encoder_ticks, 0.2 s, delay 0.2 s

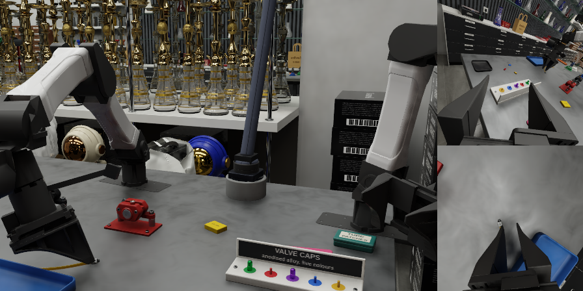R joints 17 46 67 65 69 54, 452 -80 26, -8 35 -93, 60 76 24, 24. L joints -69 10 152 69 11 48, 266 352 127, 86 -49 -13, -47 -87 15, 75. Camera 918 412 363, -86 -46 -23, -47 88 0
2244,2570,2816,2784,2833,2661,24,1263,2156,3775,2833,2177,2595,75

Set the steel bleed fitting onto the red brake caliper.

2242,2563,2846,2795,2826,2633,24,1263,2156,3775,2833,2177,2595,75
